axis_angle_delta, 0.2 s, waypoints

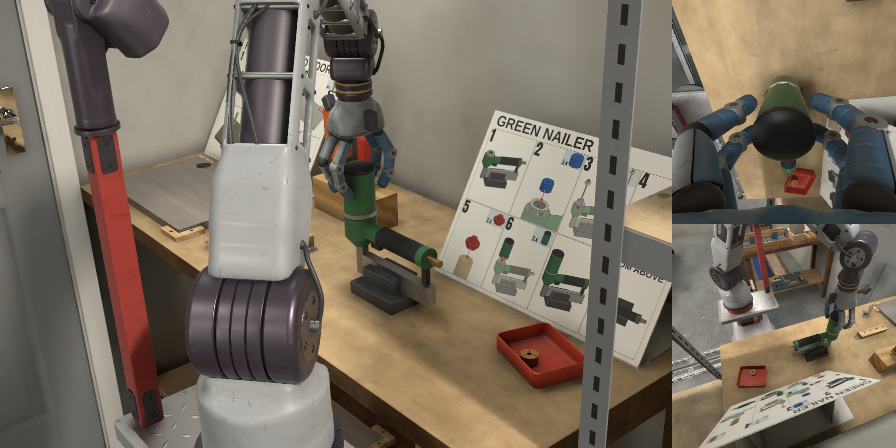R 716 365 186, 0 0 -100, 100 -4 0, 53, tips 19 -35 146, 18 35 146, -18 35 146, -18 -34 146. Camera -124 -750 744, 53 74 -41, 80 -60 -6

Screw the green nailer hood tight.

rotation: 0.00 0.00 1.00 30.5; gripper: 5.4; thumb: 0.0 0.0 0.0; index: 0.0 0.1 0.0; middle: 0.0 0.0 0.0; ring: 0.0 -0.1 0.0
